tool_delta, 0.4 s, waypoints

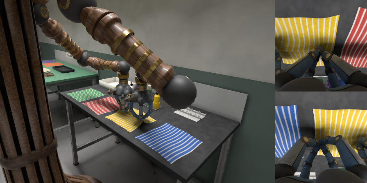R 30 481 904, 0 100 0, 2 0 100, 0, tips 0 -10 174, 12 -1 171, -1 3 170, -14 0 173. L -83 485 1022, 0 100 -1, -100 0 1, 0, tips 0 0 179, 11 -1 184, 0 -12 182, -11 -1 184. Base. Camera 529, 1 33 94, 100 -2 0

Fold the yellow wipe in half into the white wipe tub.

R500501496500500500500t500520485i476501483m501476480r528500480 L500501497500500500500t500470477i444501456m500549457r555501456 B500500500
